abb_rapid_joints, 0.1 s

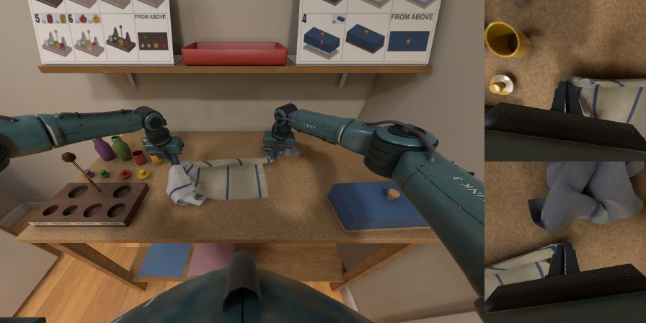R joints 86 15 -98 48 -91 71 -146, 648 -134 72, 17 4 -98, 1 -100 -4, 5. L joints 96 41 -111 77 95 -64 34, 584 263 90, 18 -4 -98, -2 -100 4, 4. Torso joints 336. Base. Head 0 41. Camera 113 0 512, 75 0 -66, 0 -100 0
T_ROB_R: MoveAbsJ [85.6,14.7,-97.8,47.9,-90.6,70.7,-146.4], vmax, fine, tool0;
T_ROB_R: g_MoveTo 4.7;
T_ROB_L: MoveAbsJ [96.5,41.0,-111.4,77.3,94.5,-64.4,34.5], vmax, fine, tool0;
T_ROB_L: g_MoveTo 4.2;
Set_torso [336.5];
Set_base [0.0,0.0,0.0];
Set_head [0.1,41.4];

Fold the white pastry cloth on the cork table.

T_ROB_R: MoveAbsJ [85.8,15.3,-98.8,47.5,-91.9,71.3,-145.8], vmax, fine, tool0;
T_ROB_R: g_MoveTo 2.0;
T_ROB_L: MoveAbsJ [96.8,41.3,-112.2,76.9,93.4,-65.5,35.3], vmax, fine, tool0;
T_ROB_L: g_MoveTo 0.0;
Set_base [-0.1,0.1,0.0];
